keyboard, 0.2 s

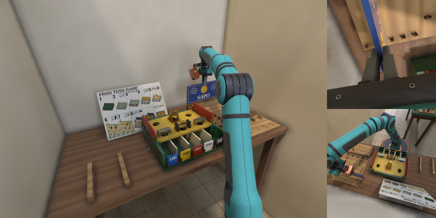R 286 341 1107, 0 100 1, 41 1 -91, 7. Base. Camera 1354, -2 43 90, 100 6 0

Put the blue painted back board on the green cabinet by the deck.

> a34 r9 s28 x7
